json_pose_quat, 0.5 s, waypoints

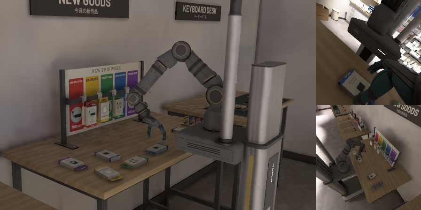R 315 124 70, 5 -20 -98, -100 -9 -3, 70, tips 12 -2 104, 17 81 105, 3 81 105. Base. Camera -687 1516 622, 57 -79 -22, -81 -59 3
{"arm": {"position": [0.315, 0.124, 0.070], "rotation": [0.059, 0.733, -0.672, 0.085], "gripper": 0.070, "thumb": [0.012, -0.002, 0.104], "index": [0.017, 0.081, 0.105], "middle": [0.003, 0.081, 0.105]}, "base": [0.000, 0.000, 0.000]}

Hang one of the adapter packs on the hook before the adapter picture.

{"arm": {"position": [0.308, 0.124, 0.014], "rotation": [0.060, 0.722, -0.686, 0.063], "thumb": [0.012, 0.000, 0.105], "index": [0.017, 0.079, 0.105], "middle": [0.003, 0.080, 0.105]}}
